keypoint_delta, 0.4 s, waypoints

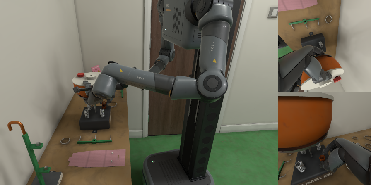R -189 486 855, -31 77 -56, -87 0 49, 6, tips 16 30 123, 25 61 125, 6 44 70, -13 40 62. L -241 350 739, -53 -10 84, 2 -99 -11, 69, tips 17 -15 123, 28 -100 124, 6 -101 124, -18 -102 121. Base. Camera 579, 0 44 90, 100 0 0

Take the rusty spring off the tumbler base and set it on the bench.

R500494500495500503505500497t502510497i499489497m500500496r500500496 L500500500500513501501485499t506458487i498529502m500517500r500508501 B500500500
